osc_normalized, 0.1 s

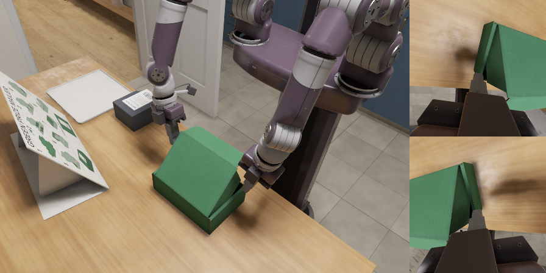R 436 -155 937, 1 26 -97, -1 -97 -26, 0. L 422 115 942, 2 -25 -97, 6 -97 25, 0. Base. Camera 906 386 1617, -55 -49 -68, -69 73 3

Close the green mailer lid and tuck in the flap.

[0.120, -0.013, 0.006, 0.011, -0.059, 0.177, 1.00, 0.004, -0.004, 0.100, 0.046, -0.044, -0.189, 1.00, 0.000, 0.000, 0.000]
